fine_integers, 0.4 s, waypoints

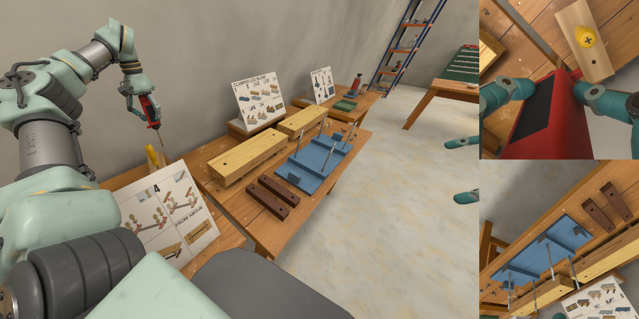R 510 -231 351, 20 35 -92, -6 94 34, 142, tips 0 -82 147, 71 41 146, -71 41 147. L 405 639 306, -1 -5 -100, -89 45 -1, 40, tips 0 22 145, 26 -17 146, -25 -17 146. Base. Head 32 40. Camera 97 47 576, 65 40 -65, 53 -85 0
51037,-23094,35135,-364,28912,5168,14210,0,-8176,14663,7088,4118,14641,-7082,4132,14658,40455,63916,30623,16293,-26451,550,4008,0,2236,14536,2590,-1726,14589,-2530,-1729,14581,0,0,0,5570,7009

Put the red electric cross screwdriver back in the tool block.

51065,-23148,35105,-359,28917,5188,14210,0,-8170,14665,7116,4142,14627,-7097,4128,14689,39231,72717,22794,17226,-25812,431,2504,200,782,13934,-1117,-533,12587,877,-523,12778,-2,-5,-2,5568,7009
